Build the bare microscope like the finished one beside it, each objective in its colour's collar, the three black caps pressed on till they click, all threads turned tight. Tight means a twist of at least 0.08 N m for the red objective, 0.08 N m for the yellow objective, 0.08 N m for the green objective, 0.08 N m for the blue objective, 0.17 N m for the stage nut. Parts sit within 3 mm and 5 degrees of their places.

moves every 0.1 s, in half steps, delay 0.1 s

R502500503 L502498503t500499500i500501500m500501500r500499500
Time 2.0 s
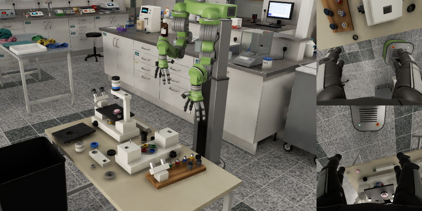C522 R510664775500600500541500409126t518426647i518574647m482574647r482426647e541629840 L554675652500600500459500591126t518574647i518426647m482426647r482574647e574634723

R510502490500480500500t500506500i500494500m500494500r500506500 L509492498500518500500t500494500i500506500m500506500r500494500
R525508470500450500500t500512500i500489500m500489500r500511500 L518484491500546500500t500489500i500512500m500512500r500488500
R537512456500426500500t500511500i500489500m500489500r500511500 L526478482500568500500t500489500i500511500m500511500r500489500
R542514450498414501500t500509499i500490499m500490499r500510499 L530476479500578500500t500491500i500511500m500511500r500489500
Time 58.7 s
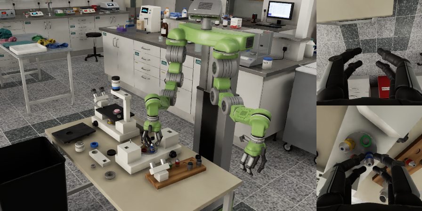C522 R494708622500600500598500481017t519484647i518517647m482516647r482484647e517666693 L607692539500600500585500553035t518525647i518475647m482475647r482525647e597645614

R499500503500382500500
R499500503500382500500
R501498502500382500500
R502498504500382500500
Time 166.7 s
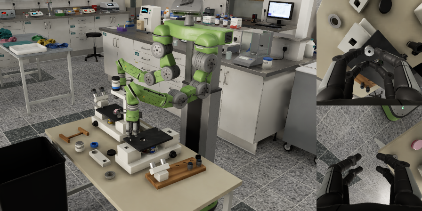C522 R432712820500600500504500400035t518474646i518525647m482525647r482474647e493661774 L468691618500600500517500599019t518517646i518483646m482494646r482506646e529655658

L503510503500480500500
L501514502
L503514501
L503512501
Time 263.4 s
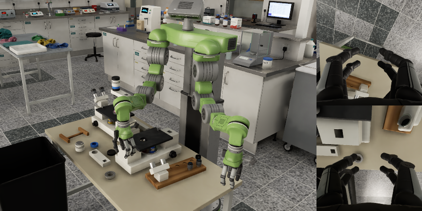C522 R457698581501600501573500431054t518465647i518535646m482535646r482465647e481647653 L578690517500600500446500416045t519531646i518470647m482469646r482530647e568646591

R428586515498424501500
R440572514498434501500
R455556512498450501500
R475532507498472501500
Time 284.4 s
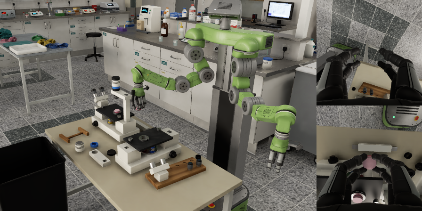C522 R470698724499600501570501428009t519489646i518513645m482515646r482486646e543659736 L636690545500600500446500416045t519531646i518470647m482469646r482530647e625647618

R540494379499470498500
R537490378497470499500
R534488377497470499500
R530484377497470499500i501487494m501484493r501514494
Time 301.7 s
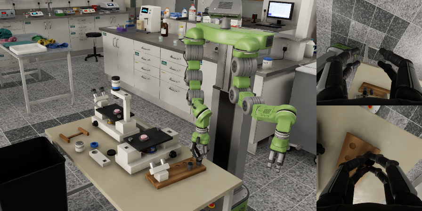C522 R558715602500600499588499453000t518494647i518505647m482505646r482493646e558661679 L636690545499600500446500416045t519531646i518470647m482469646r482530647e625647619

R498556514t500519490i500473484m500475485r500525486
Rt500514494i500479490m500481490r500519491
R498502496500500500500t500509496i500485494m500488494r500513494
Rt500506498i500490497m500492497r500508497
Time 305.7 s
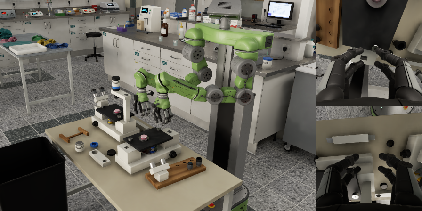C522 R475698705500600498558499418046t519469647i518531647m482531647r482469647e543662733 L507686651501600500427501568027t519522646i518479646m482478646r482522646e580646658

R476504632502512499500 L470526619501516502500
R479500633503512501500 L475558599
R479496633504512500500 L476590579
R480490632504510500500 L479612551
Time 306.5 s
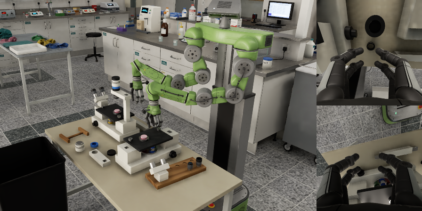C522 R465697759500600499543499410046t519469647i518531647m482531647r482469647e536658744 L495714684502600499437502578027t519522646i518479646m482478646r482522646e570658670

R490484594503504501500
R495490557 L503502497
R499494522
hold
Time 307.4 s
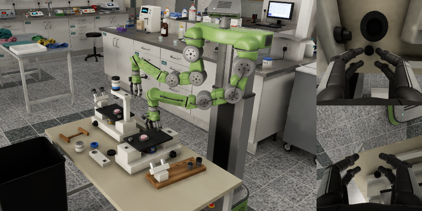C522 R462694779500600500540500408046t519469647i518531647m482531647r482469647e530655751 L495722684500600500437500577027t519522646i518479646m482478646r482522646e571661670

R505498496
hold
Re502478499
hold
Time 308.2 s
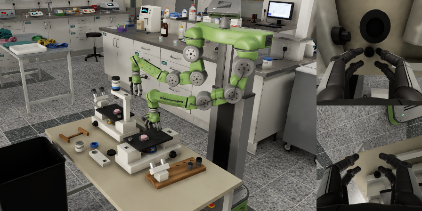C522 R462694779500600500540500408046t519469647i518531647m482531647r482469647e531654750 L495726684500600500437500577027t519522646i518479646m482478646r482522646e571661670

L504544500
hold
L503506501
hold
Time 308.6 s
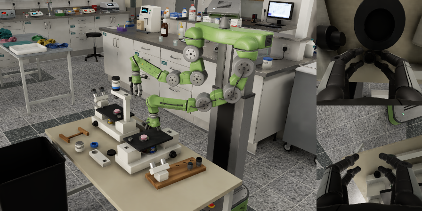C522 R462694778500600500540500408046t519469647i518531647m482531647r482469647e531653750 L495733684500600500437500577027t519522646i518479646m482478646r482522646e571664670

Lt500496500i500504500m500504500r500497500
Lr500496500
Lt500495500i500504500m500505500
Lt500496500i500504500m500505500r500496500
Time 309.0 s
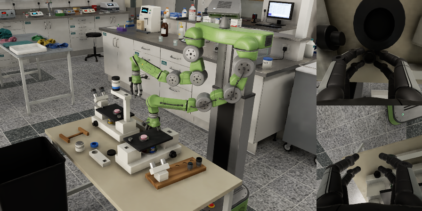C522 R462694779500600500540500408046t519469647i518531647m482531647r482469647e531653750 L495733684500600500437500577020t519518646i518482646m482482646r482519646e571664670

Lt500496500i500504500m500505500r500496500
Lt500496500i500504500m500505500r500496500
Lt500495500i500504500m500505500r500496500
Lt500501500i500505500m500499500r500496500
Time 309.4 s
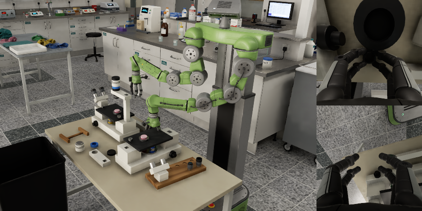C522 R462694779500600500540500408046t519469647i518531647m482531647r482469647e531653750 L495733684500600500437500577012t519514647i518486647m482486647r482515646e571664670

Li500499500r500499500
Lt500495498i500505498m500506498r500496498
Lt500491497i500510496m500512496r500491496
L502498499t500489496i500514494m500515494r500487495
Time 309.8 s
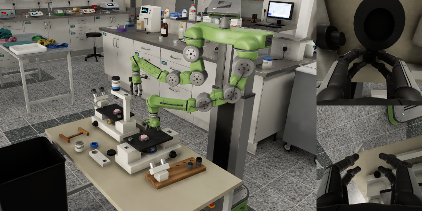C522 R462694779500600500540500408046t519469647i518531647m482531647r482469647e531653750 L495733684500600500437500577010t519513646i518487646m482487646r482513646e571664670

hold
hold
Li500510496r500490496
hold
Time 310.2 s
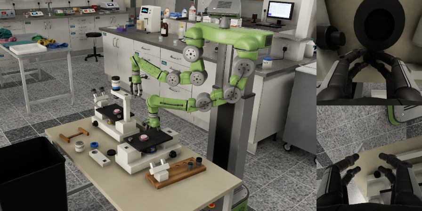C522 R462694779500600500540500408046t519469647i518531647m482531647r482469647e531653750 L495733684500600500437500577004t520509645i518490645m482491645r482512646e571664670

hold
L502484499
L504468500
L510442502500496500500
L518422501500490500500
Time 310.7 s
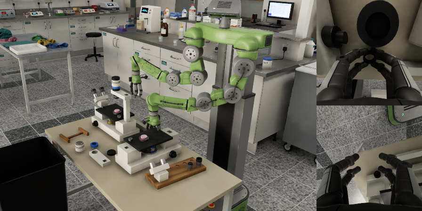C522 R462694778500600500540500408046t519469647i518531647m482531647r482469647e531653750 L495729684500600500437500577003t520509645i518490645m482491645r482512646e571663670

L525398491500476500500
L531382475500462500500
L531380451499454498500
L530390430499454498500
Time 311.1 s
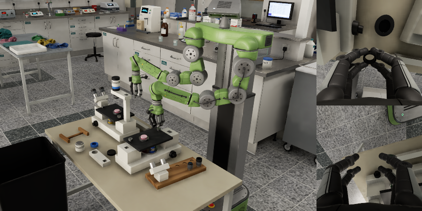C522 R462694779500600500540500408046t519469647i518531647m482531647r482469647e531653750 L499711682499600500425499567003t520510645i518490645m482491645r482512646e575660668

L527406409499454498500
L528424393499454498500
L532446382499452498500
L538462375499452498500
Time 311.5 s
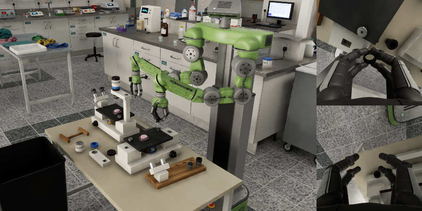C522 R462694778500600500540500408046t519469647i518531647m482531647r482469647e531653750 L505690662499600500407499536003t520510645i518490645m482491645r482512646e579652662

L546484374499454498500
R503498501 L552500373499454498500
Re498502501 L560516376499454498500e537504466
L565528383499454498500
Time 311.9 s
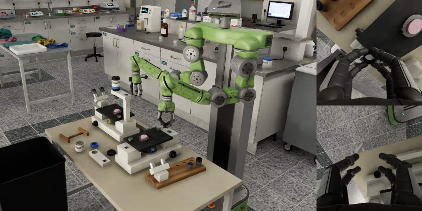C522 R462694779500600500540500408046t519469647i518531647m482531647r482469647e531653750 L514687637499600500400499503003t520510645i518490645m482491645r482512646e585650654

L573542390499454498500
Re500492500 L577552397497454499500
L578562406497454499500
L575566413499454498500
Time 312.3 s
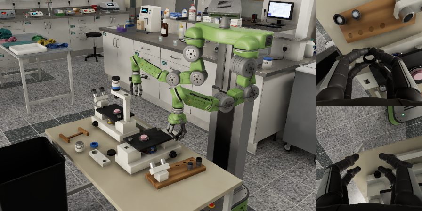C522 R462694779500600500540500408046t519469647i518531647m482531647r482469647e531653750 L529696615499600500404500471003t520510645i518490645m482491645r482512646e594655648

L566562428499460498500
L552552446498470501500
L530530469498482501500
L513510490
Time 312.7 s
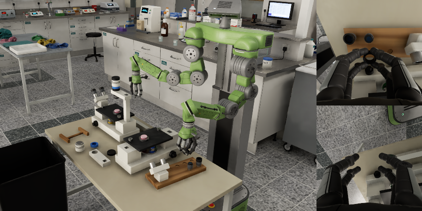C522 R462694779500600500540500408046t519469647i518531647m482531647r482469647e531652750 L541708601499600500415500448003t520509645i518490645m482491645r482512646e600664646

hold
hold
L508508488
L517518475497500499500
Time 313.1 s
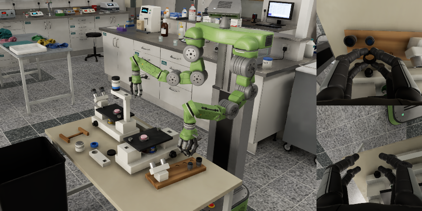C522 R462694779500600500540500408046t519469647i518531647m482531647r482469647e531652750 L541709600500600500415500447003t520510645i518490645m482491645r482512646e601665646

L521524469
L520522471
L514520483
L506518495
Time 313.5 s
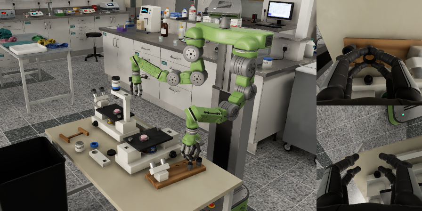C522 R462694779500600500540500408046t519469647i518531647m482531647r482469647e531652750 L545713595500600499416500446003t520510645i518490645m482491645r482512646e601667645

L502516499
L500514500
L502512499
L503512501
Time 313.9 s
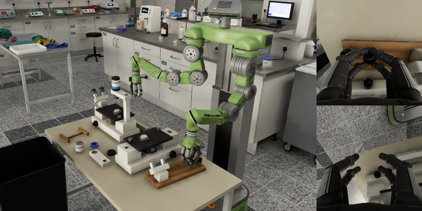C522 R462694779500600500540500408046t519469647i518531647m482531647r482469647e531652750 L545716594500600499416499447003t520510645i518490645m482491645r482512646e602668645

L503510501
L503506501
L503506501
hold
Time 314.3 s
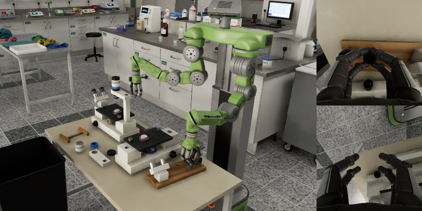C522 R462694779500600500540500408046t519469647i518531647m482531647r482469647e531652750 L545719594500600499415499447003t520510645i518490645m482491645r482512646e602669645

hold
hold
Lm500510496
Lt499498499i500505498m500505498r500494497
Lt499504500i500497500m500497500r500501499
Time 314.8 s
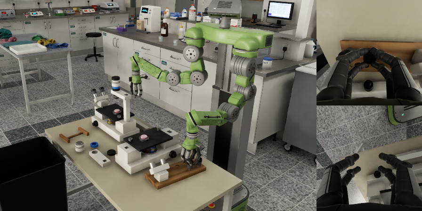C522 R462694779500600500540500408046t519469647i518531647m482531647r482469647e531652750 L545719594500600499415499447003t520509645i518490645m482491645r482512646e602669646

Lt499509501i500492501m500491501r500506501
Lt499509501i500491501m500490501r500507501
Lt499507501i500492501m500491501r500507501
L502496499t499502500i500494501m500493501r500503500
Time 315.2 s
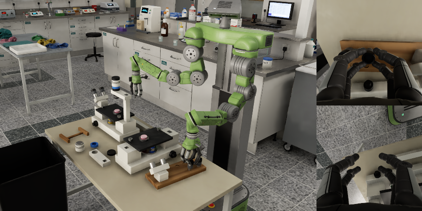C522 R462694779500600500540500408046t519469647i518531647m482531647r482469647e531652750 L545719594500600499416499447018t519518646i518484646m482484646r482516646e602669645

L502480499i500496501m500495501
L499466498503500501500t500499500i500499500m500499500
L500472500t500494498i500510497m500509497r500491497
Lt500487495i500521492m500521493r500481493
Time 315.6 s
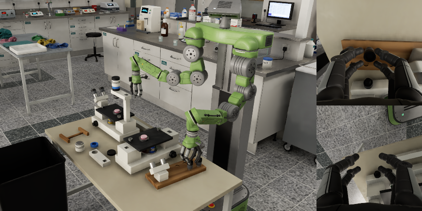C522 R462694779500600500540500408046t519469647i518531647m482531647r482469647e531652750 L545715594500600499416500447025t518520646i518479647m482478647r482519646e601668645

L503498501t500499500i500502500m500502500r500499500
Lt500503502i500496503m500495503r500505503
Lt500502503i500497504m500497504r500503504
Lr500499502
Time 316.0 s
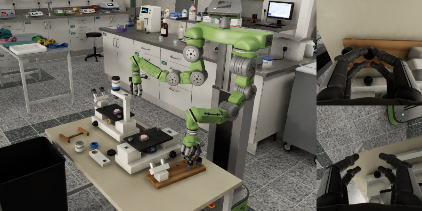C522 R462694779500600500540500408046t519469647i518531647m482531647r482469647e531652750 L545714594500600500416500447012t518515645i518487645m482486645r482513645e601667645

Lt500496500i500504500m500504500r500496500
Lt500495500i500505500m500505500r500495500
Li500505500m500505500r500495500
Lt500496500i500505500m500505500r500496500
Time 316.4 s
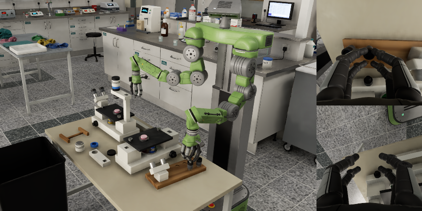C522 R462694779500600500540500408046t519469647i518531647m482531647r482469647e531652750 L545714594500600500416500447006t518511646i518490647m482488647r482510646e601667645

Lt500496500i500505500m500506500r500495500
L502500499t500496500
L502506499t500498499i500504498m500505498r500496498
L503514501t500496498i500507497m500507497r500493497
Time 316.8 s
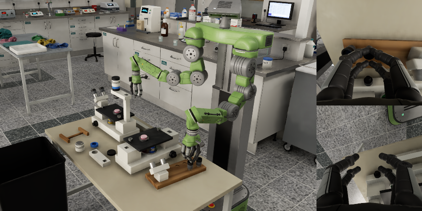C522 R462694779500600500540500408046t519469647i518531647m482531647r482469647e531652750 L545714594500600500415500447000t518507647i518494647m482493648r482507647e601667645

L505522502i500507497m500507497
L506528504
L508538503t500493497i500511495m500511495r500489495
L508546503t500485493i500521490m500521489r500478489
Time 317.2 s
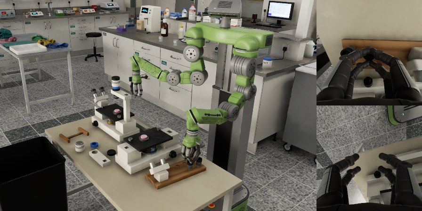C522 R463694779500600500540500408046t519469647i518531647m482531647r482469647e531652750 L545715594499600499416499447000t518507646i518495646m482494646r482506647e601668645

L508546503t500479489i500529483m500529483r500470482
Lt500483492i500523488m500524488r500476487
Lt500488495i500517492m500517492r500483492
Lt501493497i500510496m500511496r500489496
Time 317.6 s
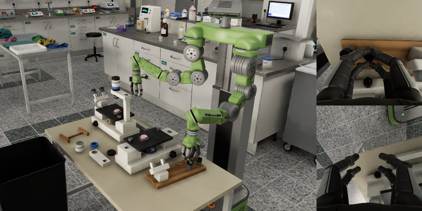C522 R463694779500600500540500408046t519469647i518531647m482531647r482469647e531652750 L545716594498600498415497447000t518506646i518497645m482495645r482505646e602669645

Lt500494498i500508497m500509497r500491497
hold
R500500489499496498500 L508542503t500493498i500510497m500511497r500490497
R506512464497472497500 L509528505i500512496m500512496r500488496
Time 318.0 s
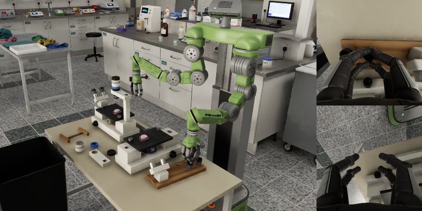C522 R463694779500600500540500408046t519469647i518531647m482531647r482469647e531653750 L545716594498600498416497447000t518506646i518496645m482495645r482505645e602669645

R512526435494444496500 L509510505t500491497i500513495m500513495r500487495
R518536413491422495500e524516476 L505492502t501490496i500514494m500515494r500485494
R522540407488412497500e524518476 L506476499i500515493m500515493r500485493e497494499
R526544407484408498500 L516456493502492499500t500496497i500507496m500507496r500493496
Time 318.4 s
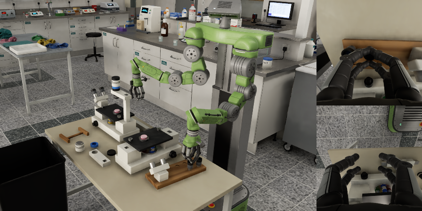C522 R465699768503600496568495427046t519469647i518531647m482531647r482469647e534654747 L545715595500600499416499446000t518506647i518496646m482494646r482505647e602668645

R527542409482408499500e523516479 L535448484500484500500t500509499i500491499m500492499r500508499
R524542408480408500500 L560452468500476500500t500517500i500481500m500482500r500518500
R523544406481408502500 L581466455500472500500t500516501i500480501m500482501r500518501
R523544406480408505500 L591488444502468499500
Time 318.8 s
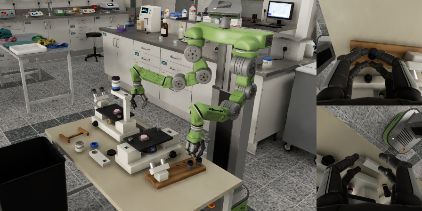C522 R470708749509599489598489485046t519469647i518531647m482531647r482469647e539657742 L552706591500600500421499439011t518515646i518489645m482488646r482512646e604665645

R522542407476410506500 L594506440499468498500
R516540414477420508500 L594520442499468498500i500498500
R512534429481434506500 L591524448499470498500
R505520458487460506500 L577522456500476500500
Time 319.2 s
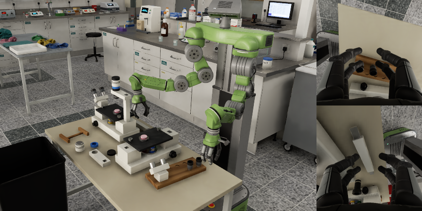C522 R474716729515597482588495547046t519469647i518531647m482531647r482469647e541660739 L570706579500600500437500422034t518525647i518475647m482475647r482524647e609665643

R502506486 L558516467500484500500
R500498500498498501500 L533508481499492498500
Le503494501
R501500502
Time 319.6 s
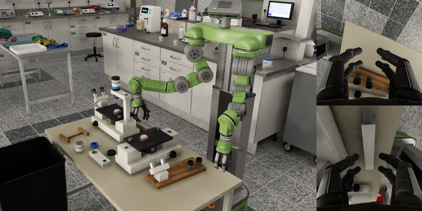C522 R474719724516597480578500562046t519469647i518531647m482531647r482469647e541660738 L583710572500600500447500415034t518525647i518475646m482475647r482525647e611666641

hold
L501500502
hold
R501512502
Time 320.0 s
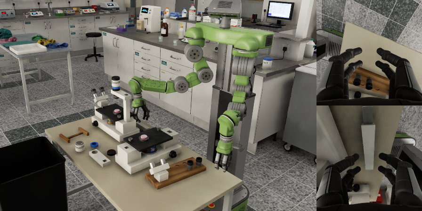C522 R474719724516597480578500562046t519469647i518531647m482531647r482469647e541660738 L583710572500600500447500415034t518525647i518475646m482475647r482525647e611666641

R501534502
R501554502
R500560500
R500546500
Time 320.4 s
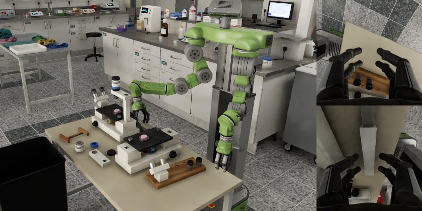C522 R474727724517596480578499562046t519469647i518531647m482531647r482469647e541663738 L583710572500600500447500415034t518525647i518475646m482475647r482525647e611666641

R501522502
R501504502
hold
Rt500505500i500495500m500495500r500505500
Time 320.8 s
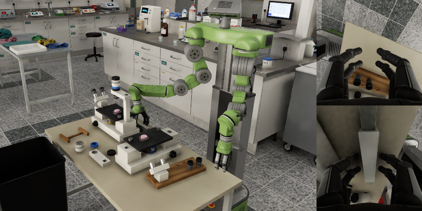C522 R474731724516597480578500562046t519469647i518531647m482531647r482469647e541666738 L583710572500600500447500415034t518525647i518475646m482475647r482525647e611666641

hold
Rt500505500i500495500m500495500r500505500
Rt500505500i500495500m500495500r500505500
Rt500505500i500495500m500495500r500505500
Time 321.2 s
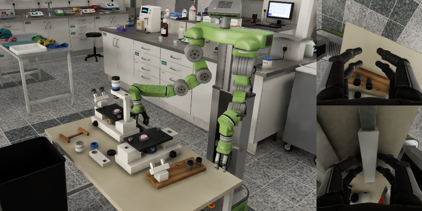C522 R474731724516597480578500562035t519475647i518526647m482526647r482474647e541666738 L583710572500600500447500415034t518525647i518475646m482475647r482525647e611666641

Rt500505500i500495500m500495500r500505500
Rt500505500i500495500m500495500r500505500
Rt500499500i500498500m500499500r500501500
Rt500512495i500482493m500481493r500518493
Rt500525489i500466483m500465482r500534483
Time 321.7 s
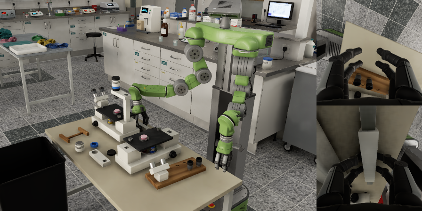C522 R474731724516597480578500562027t519478647i518522647m482522647r482479647e541666738 L583710572500600500447500415034t518525647i518475646m482475647r482525647e611666641

Rt500533482i500456472m500455471r500545471
Ri500457473m500456472r500544472
Rt500531483i500457474r500543473
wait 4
R501496502
hold
hold
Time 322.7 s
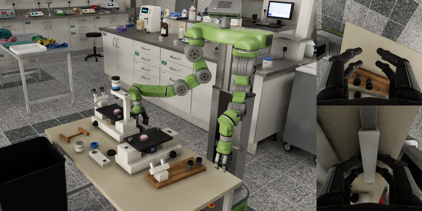C522 R474732724516597480578500562023t519481646i518520646m482520646r482481646e541666738 L583710572500600500447500415034t518525647i518475646m482475647r482525647e611666641

hold
R501478502 Lt500505500i500495500m500495500r500505500
R499456503499500503500 Lt500506500i500494500m500494500r500506500
R488438517496496506500
R475428531495492509500 Li500498500
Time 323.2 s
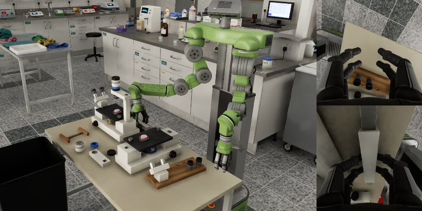C522 R474728724516597480578500562023t519481646i518520646m482520646r482481646e541664739 L583710572500600500447500415041t518529647i518472647m482472647r482528647e611666641

R457412546493488514500
R448400554492486517500
R444394556492484517500e458462519
R442392552493484519500e453464521
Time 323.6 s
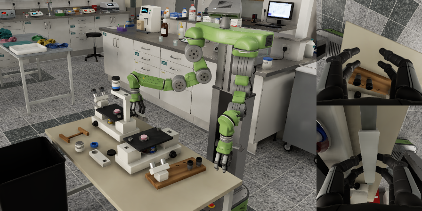C522 R466711732509597476573510568023t519481646i518520646m482520646r482481646e537658741 L583710572500600500447500415045t518531647i518470647m482469647r482530647e611666641

R441392549493484519500e447464524
R439388545493484519500e447450524 Le500502500
R439390541493484519500
R439388536494484520500
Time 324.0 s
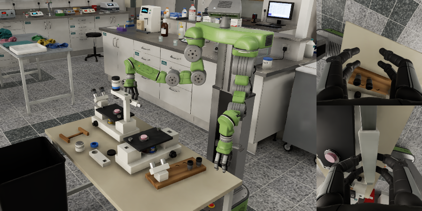C522 R453689742499596471563523574023t519481646i518520646m482520646r482481646e527649746 L583710572500600500447500415045t518531647i518470647m482469647r482530647e611666641

R441388531494484520500
R442384526495486522500
R440384518495486522500
R440382512496486521500
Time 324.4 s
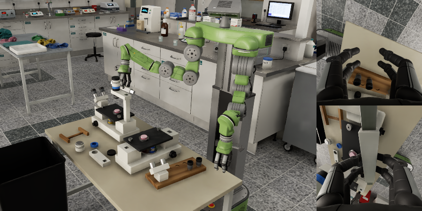C522 R440666749490593466550534580023t519481646i518520646m482520646r482481646e516636751 L583710572500600500447500415045t518531647i518470647m482469647r482530647e611666641

R441382500496486521500
R442382489496486521500
R444384473497486523500
R447386460497486523500
